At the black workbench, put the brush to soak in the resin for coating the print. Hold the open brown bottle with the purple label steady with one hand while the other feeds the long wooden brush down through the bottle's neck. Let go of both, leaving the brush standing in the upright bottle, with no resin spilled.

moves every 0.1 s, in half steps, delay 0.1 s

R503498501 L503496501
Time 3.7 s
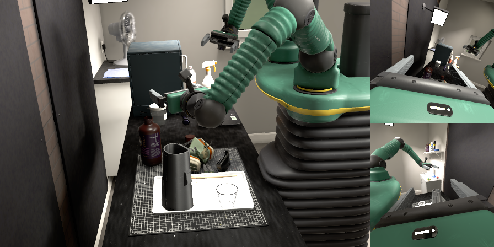C522 R526577641471507405406478527110e581504688 L485584524464507593593496537110e562527489

B495500500
B482500500
B466500500
B456500500
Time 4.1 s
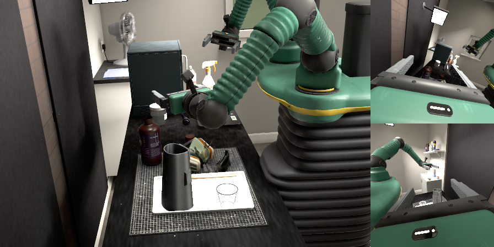C522 R529577641471507405406479527110e584504688 L488585524464507593593495537110e565527489

B453500500
B459500500
B472500500
hold
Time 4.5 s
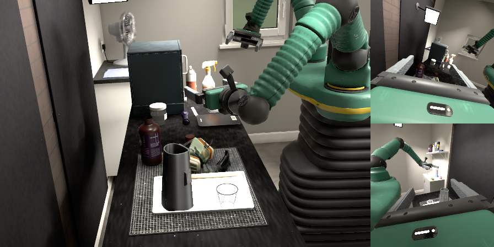C522 R553576641471507405406477527110e603504688 L512582524463507593593497537110e585527489

hold
hold
hold
hold
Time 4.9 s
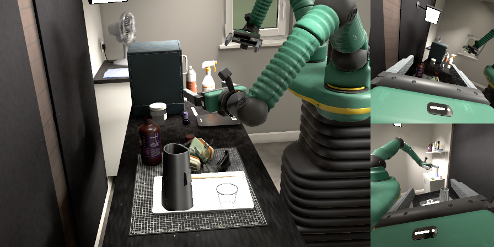C522 R550577641471507405406479527110e606504688 L509584525464507593593495537110e587527489

hold
hold
hold
hold
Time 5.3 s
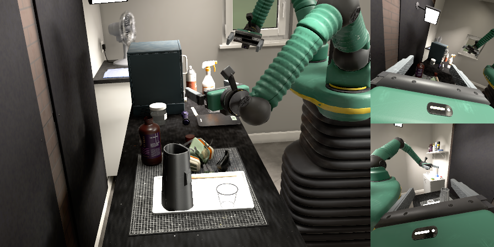C522 R552576641471507405406478527110e606504688 L511583524464507593593496537110e587527489

hold
R503500501 L505498502498500501460
R493508499500504500500 L512512512492506506460
R480522498501510497500 L515530526481512512460
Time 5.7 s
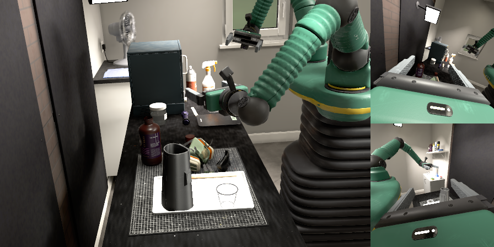C522 R551577641471507405406478527110e605504688 L510584525464508593593497536096e587527489

R464536496500514496500 L519546540473518518461
R455544495500516494500 L522558547466522523500
R448550496501518493500 L525564550463524524500
R446554495501520493500 L527564549461526525500
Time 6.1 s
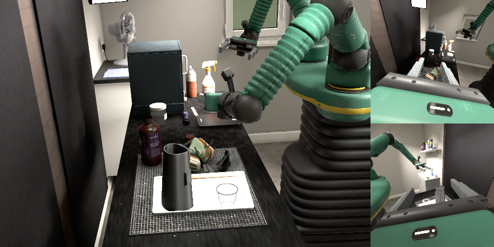C522 R543585640462508408409481536110e602508693 L514595533475523594596516522049e584526491

R445556493501522493500 L529566548459526526500
R443556494503522492500 L527566547459526526500
R443556494503522492500 L526566546459524526500
R443558494501522493500 L526566546461524525500
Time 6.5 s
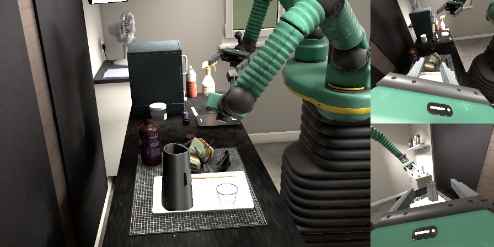C522 R530597638449511414414486549110e595517699 L519610543485545588593537497049e582522497

R443558494501522493500 L526566546461526525500
R444556496502522490500 L523564544461526525500
R444556496502522490500 L523564544461524525500
R445556493501522493500 L522564543459524526500
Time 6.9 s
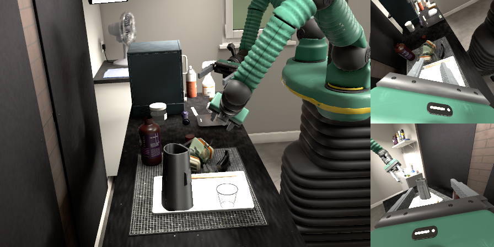C522 R518610637438514423421490561110e588527704 L524624553490566575581549468049e579518503

R445556493501522493500 L522564543459524526500
R444556496503522492500 L521564543461524525500
R444556496503522492500 L520564542461524525500
R443556494501522493500 L519564540459524526500
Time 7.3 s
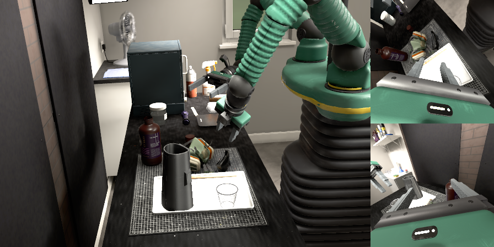C522 R506623635428518433431494572110e581539706 L528639562487582556563550441049e576516510

R445556493501522493500 L519562540459524526500
R445556493501522493500 L519560540461524525500
R443556494501522493500 L519560540461524525500
R443556494503522492500 L517560541459524526500
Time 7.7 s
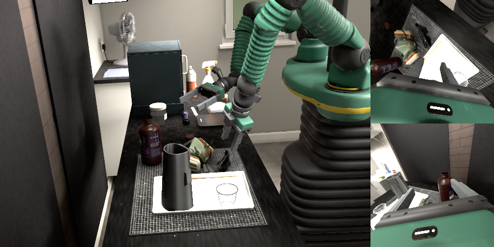C522 R494635634420522444442497581110e573551704 L531652571479592534542539418049e568519518

R444556496503522492500 L517558541460524528500
R446554495501522493500 L517558541462524527500
R450550495501522493500 L515556539462524527500
R455546495501520493500 L514552538463522524500
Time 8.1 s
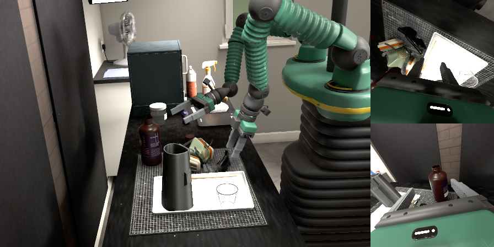C522 R482648632414527456455499589110e564562699 L535665580466593512519520404049e555529537

R462536497502516495500 L513544531468518522500
R471526497501512497500 L512534523475514517500
R484512498501508497500 L507518512485508511500
hold
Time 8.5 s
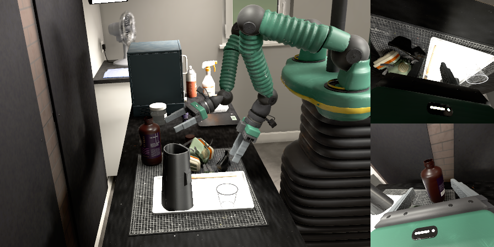C522 R474656632411530465464500593110e559569692 L537674587454589498505501400049e550541562

hold
hold
hold
hold
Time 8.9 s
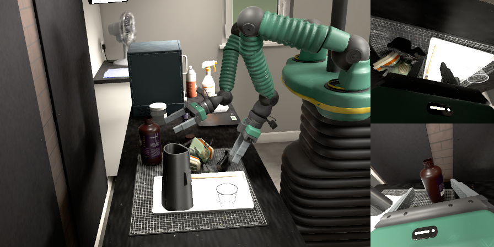C522 R474656632411531466465500594110e558570692 L537675587453588498505500400049e550543564

hold
R502494499 L503496497
hold
L503496497
R503496497
hold
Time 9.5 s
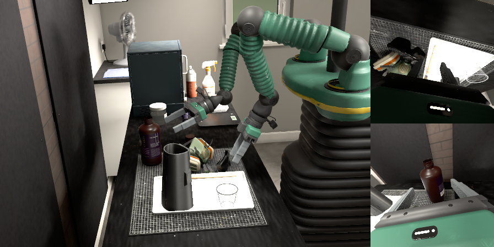C522 R474656632411531466465500594110e558569692 L537674587453588498505500400049e550543564

hold
R489502494 L497508497500500500468
R473510488501500502500 L491520495
R457516481 L484532494
R449520476 L480540493
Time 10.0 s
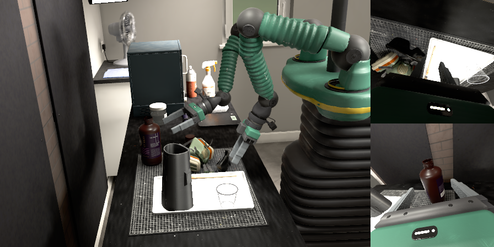C522 R471657631411531466465500594110e557571690 L536677587453588497505500400034e549545564

R442520477 L482542494
R442520475 L485540495
R445516478 L490532498
R450514480 L495526498
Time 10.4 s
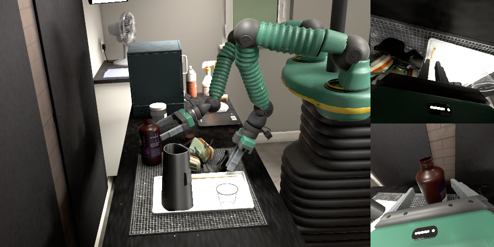C522 R459662626411530466464500593110e553578682 L532686586453588497505500400017e547553564

R460510482 L497520499
R470508485 L499518498
R480504489 L499512498
R486502493 L500510500
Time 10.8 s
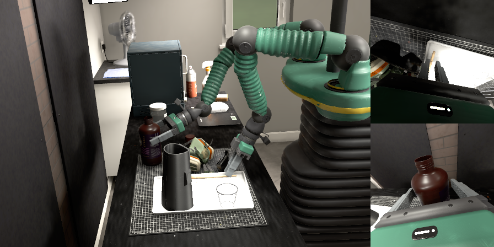C522 R450665623411530466464500593110e550583675 L531691585453588497505500400017e546558565

hold
L501502502
hold
hold
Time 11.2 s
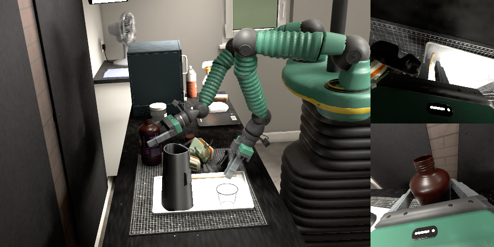C522 R448666622411531466465500594110e550585673 L531692585453588497505500400017e546559565

R502498499500500500497 L503500501502502499497
hold
R502496499500500500497 L502498499500500500497
R502496499500500500497
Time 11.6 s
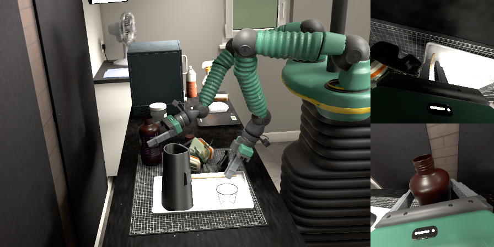C522 R447666622411531466465500594106e550585673 L531693586453588498504500400011e546559564

R502496499500500500497 L502496499500500500497
R502496499500500500497
R504496498500500500497 L502498499500500500497
R504496498501500502497
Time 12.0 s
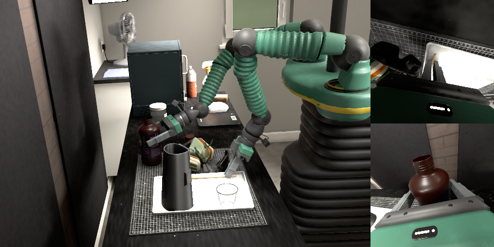C522 R447666622411531466465500594100e550585673 L531693586453588498504500400007e546559564

R501496497501500502497
R501496497500500500497
R502496499500500500497 L501496497
R502496499500500500497
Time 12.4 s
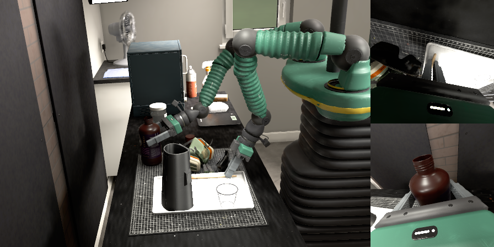C522 R447666622411531466464500593094e550585673 L531693586453588498504500400006e546559564

R504496498500500500497
R503496497500500500497
R502496499500500500497
R501496497500500500497
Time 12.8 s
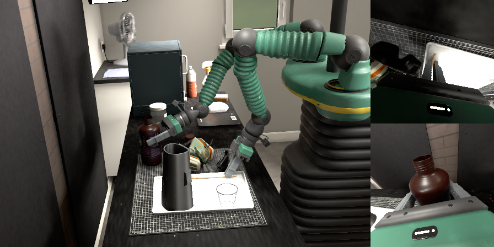C522 R447666622411531466464500593088e550585673 L531693586453588498504500400006e546559564

R502496499500502500497
R502496499500500500497 L502498499
R504496498500500500500
hold
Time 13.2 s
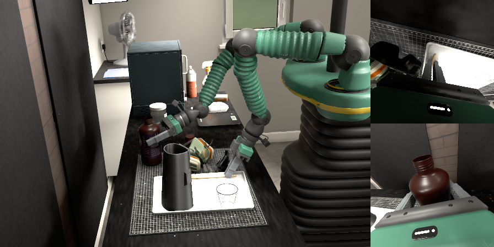C522 R447666622411531466465500594088e550585673 L531693586453588498504500400006e546559564

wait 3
R503496497
hold
hold
L501486497
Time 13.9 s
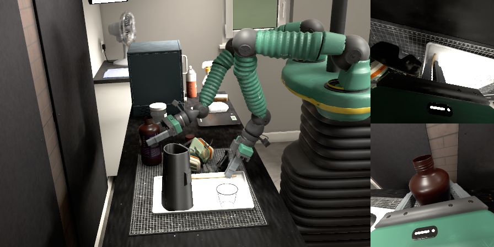C522 R447666622411531467465500594088e550585673 L531693586453588498504500400006e546559564

L501470497
L502448499e505454491
L503432503502498499500e510438487
L501412508506494498500e518416486
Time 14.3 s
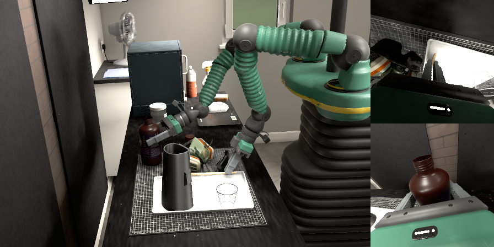C522 R447666622411531467465500594088e550585673 L531687586453588498504500400006e547554564

L501396517509490496500e530398483
L498390525514488496500
L496392532516484496500
L493394540518482492500
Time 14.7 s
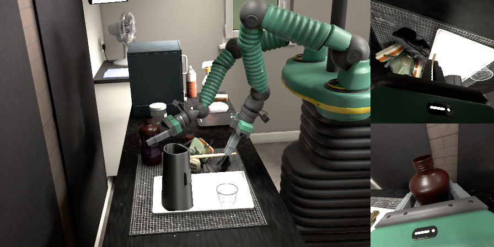C522 R447666622411530467465500594088e550585673 L530667590455589501510506401006e553534560

L491396545522478491500
L486396549524476490500
L483398553527476491500e562432487
L478400557528474490500e551448483
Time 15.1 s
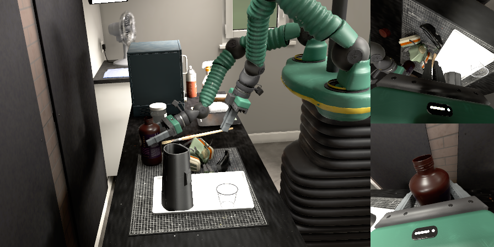C522 R447666622411530467465500594088e550585673 L528646599460591508526519405006e566514558

L471404556530472489500
L466406558532472489500
L463408557532470489500
L459410552534470488500
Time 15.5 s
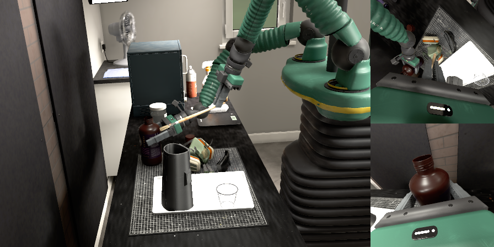C522 R447666622411530467465500594088e550585673 L522625611464591520546536418006e575505552

L456414549533470486500
L452416546533468486500
L450420545534468488500
L445424540533470490500
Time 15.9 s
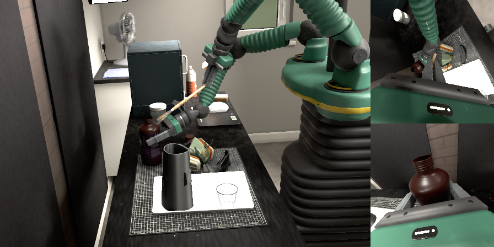C522 R447666622411531467465500594088e550585673 L513607622467589533566546441006e573506544

L445428534532470489500
L443430530532470489500
L441434525532470489500
L439438521535470490500
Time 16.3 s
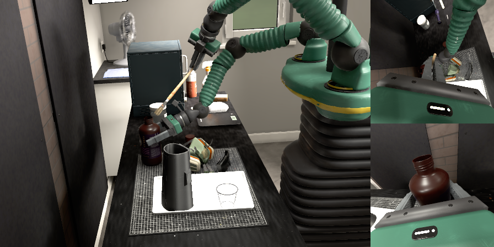C522 R447666622411531467465500594088e550584673 L500592631466582545581550469006e569510541

L437442516535468490500
L437446511533468490500
L439450509532470489500e473532492
L438456502532470489500e471536488
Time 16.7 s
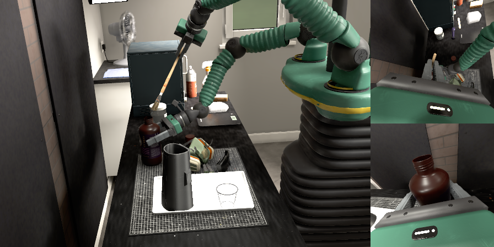C522 R447666622411531467465500594088e550584673 L487581635461574555588547500006e565514540

L439462495533468490500e476530490
L442466492533468490500e481528491
L445470488532468489500e482526493
L445478484532470489500e485520495
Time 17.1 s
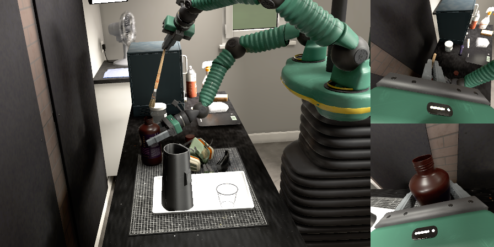C522 R447666622411531467465500594088e550584673 L473573635454564562589535530006e560520537

L448484479533470490500e490514496
L451494471533468490500e490518491
L456500467532468489500
L463514464530472489500
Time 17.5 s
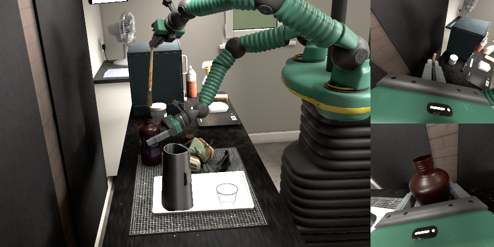C522 R447666622411531467465500594088e550584673 L462571631445553564581517556006e558523536

L471526462527476491500
L484530472517484495500
L495524483508490499500
L501512493
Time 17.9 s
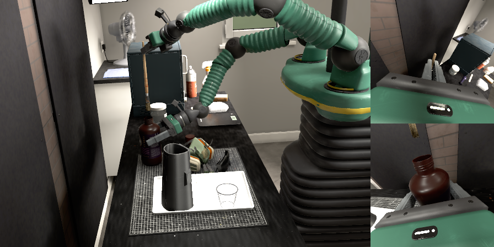C522 R447666622411531467465500594088e550584673 L455576625437546563571500570006e557525534

hold
hold
hold
hold
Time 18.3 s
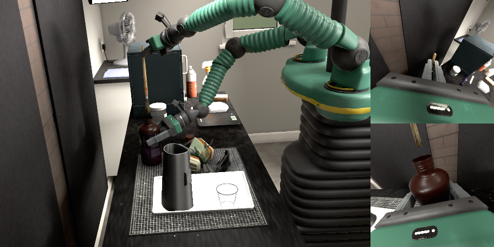C522 R447666622411531467465500594088e550584673 L454578624436545562570500572006e558525535

hold
L505496496
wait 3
L503502497
L503510497
L503520497
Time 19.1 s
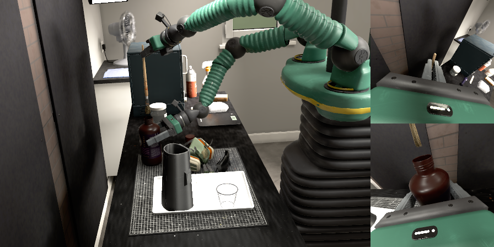C522 R447666622411531467465500594088e550584673 L454578624436545562570500572006e558525535

L505526496
L505530496
L503532497
L504540498
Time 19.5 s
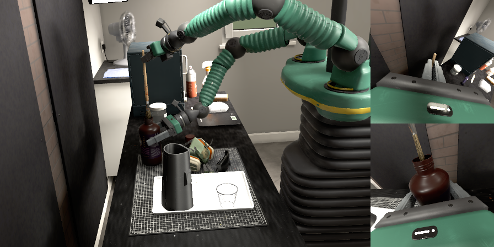C522 R447666622411531467465500594088e550584673 L455584624436545562570500572006e556526535

L504552498
L504566498
L503574497
L505578496
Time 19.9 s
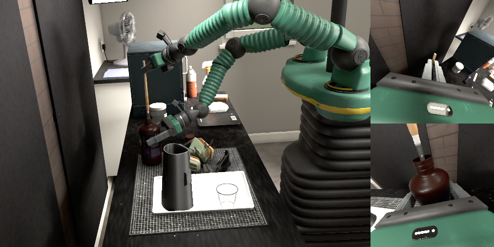C522 R447666622411531467465500594088e550584673 L454595624436545562570500572006e554531537

L505578496
L506578498
L504578498e476558506
L503574497e479560502
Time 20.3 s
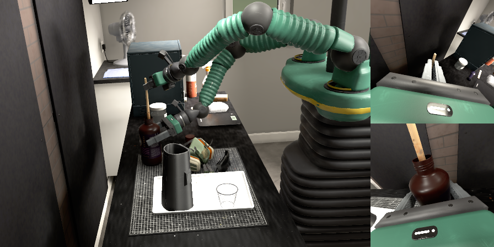C522 R447666622411531467465500594088e550584673 L455613624436545562570500572006e550539540

L502568495
L506556498
L504540498
L504528498
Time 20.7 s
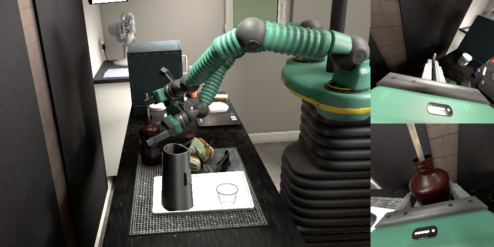C522 R448666622411531467465500594088e550584673 L455627624436545562570500572006e546549540

L503516497
L503506497
hold
L504496498
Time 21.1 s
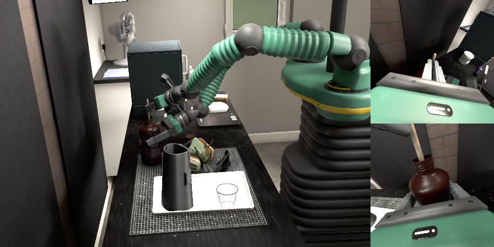C522 R448666622411531467465500594088e550584673 L455632624436545562570500572006e545553541

hold
hold
L504496498500500500540
L504496498500500500540
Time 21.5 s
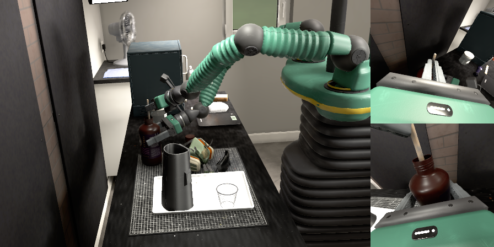C522 R448666622411531467465500594088e550584673 L455633624436545562570500572006e545553541

L504496498500500500537
hold
hold
hold
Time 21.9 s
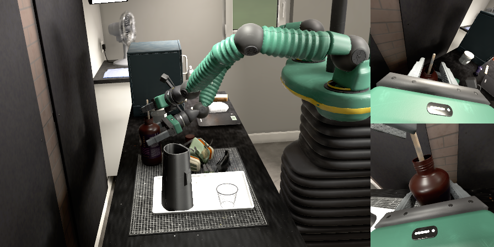C522 R448666622411531467465500594088e550584673 L455633624436545562570500572049e545552541

hold
hold
R503496497501500502522 L509490492
L515486485
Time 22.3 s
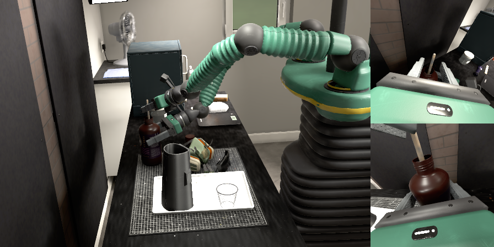C522 R448666622411531467465500594088e550584673 L455633624436545562570500572049e545552541

L521482478
R502494499500500500500 L526478474
L529474470
R506494500 L531470472
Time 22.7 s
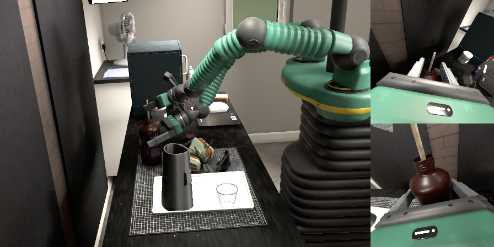C522 R448666622411530466465500594110e550585673 L458629620436545562569500572049e547547539

R519492505 L531466472
R535484511 L530464472
R551478518e512478538 L528462473
R564474523 L529462477
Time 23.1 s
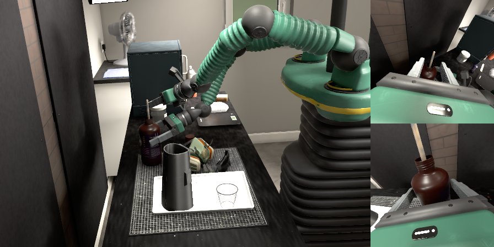C522 R451664623411531466465500594110e551582676 L464623614436545562569500572049e551538534

R569468525 L526464478
R572464526 L522468480
R568464523 L517472484
R563464521 L514478487
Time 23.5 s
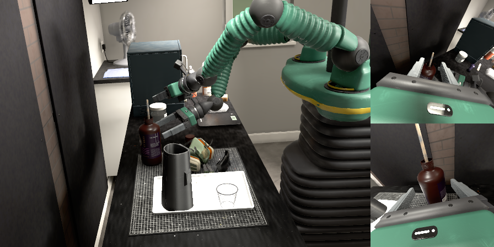C522 R465659628411531467465500594110e555574686 L469616609436545562569500572049e555530530

R551468518 L508486494
R540472513
R522484506 L502496499
R507492501 Le496510491
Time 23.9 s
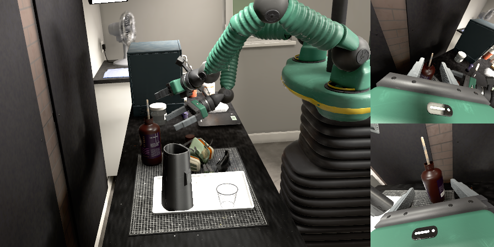C522 R476653632411531467465500594110e559567693 L471614608436545562570500572049e557528529

hold
hold
hold
hold
